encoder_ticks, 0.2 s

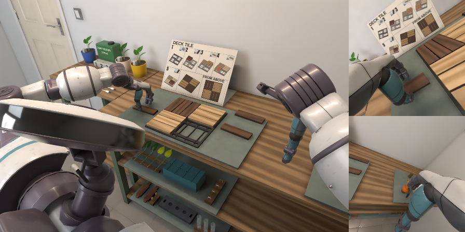R joints 134 61 -64 125 -105 106 -109, 644 -265 276, 0 0 -100, 97 -26 0, 119, tips 21 -14 152, 30 130 154, 6 130 155. L joints 137 85 -99 109 67 -61 42, 718 542 50, 1 1 -100, -98 -20 -1, 50, tips 21 -23 153, 30 -93 154, 6 -93 155. Torso joints 270. Base. Camera 56 -382 753, 56 59 -57, 70 -72 -6
3577,2746,1315,3468,848,3248,808,119,21,-14,152,30,130,154,6,130,155,3607,3013,917,3286,2811,1359,2520,50,21,-23,153,30,-93,154,6,-93,155,270,0,0,2048

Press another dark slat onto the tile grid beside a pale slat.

3577,2746,1316,3468,848,3248,808,119,21,-14,152,30,130,154,6,130,155,3595,3012,914,3285,2802,1372,2527,50,21,-23,153,30,-93,154,6,-94,155,270,0,0,2048
